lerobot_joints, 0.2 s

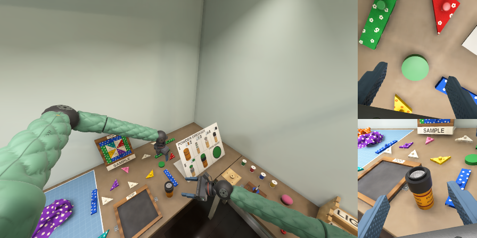R joints 25 49 -66 123 80 -21 139, 512 5 947, 16 93 -34, 98 -18 0, 80. L joints 87 38 -121 97 82 -57 -147, 754 199 882, -1 0 -100, -48 -88 0, 80. Torso joints 866. Base. Camera 154 8 1645, 83 8 -55, 10 -100 0
{"right_j1.pos": 25.2, "right_j2.pos": 49.4, "right_j3.pos": -66.1, "right_j4.pos": 123.1, "right_j5.pos": 79.8, "right_j6.pos": -21.2, "right_j7.pos": 139.0, "right_grip.pos": 72, "left_j1.pos": 86.7, "left_j2.pos": 37.9, "left_j3.pos": -121.2, "left_j4.pos": 96.6, "left_j5.pos": 82.4, "left_j6.pos": -57.3, "left_j7.pos": -146.9, "left_grip.pos": 73, "t1.pos": 865.8, "forward.pos": 0.0, "left.pos": 0.0, "turn_left.pos": 0.0}

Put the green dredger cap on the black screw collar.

{"right_j1.pos": 25.2, "right_j2.pos": 49.4, "right_j3.pos": -66.1, "right_j4.pos": 123.1, "right_j5.pos": 79.8, "right_j6.pos": -21.2, "right_j7.pos": 139.0, "right_grip.pos": 73, "left_j1.pos": 86.3, "left_j2.pos": 37.6, "left_j3.pos": -121.3, "left_j4.pos": 96.3, "left_j5.pos": 81.8, "left_j6.pos": -57.0, "left_j7.pos": -146.4, "left_grip.pos": 73, "t1.pos": 865.8, "forward.pos": 0.0, "left.pos": 0.0, "turn_left.pos": 0.0}
